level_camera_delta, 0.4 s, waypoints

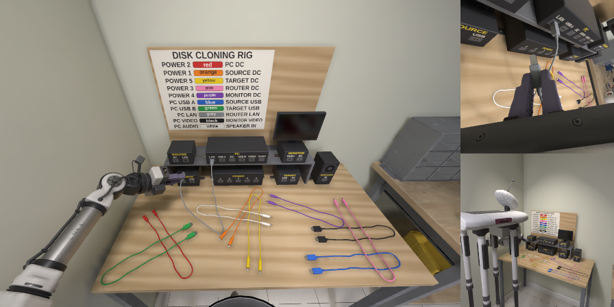R -194 484 466, 67 45 59, 55 -83 1, 12. Base. Camera 679, 0 61 79, 100 0 0

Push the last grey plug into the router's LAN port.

R484503536503500443488 B500500500
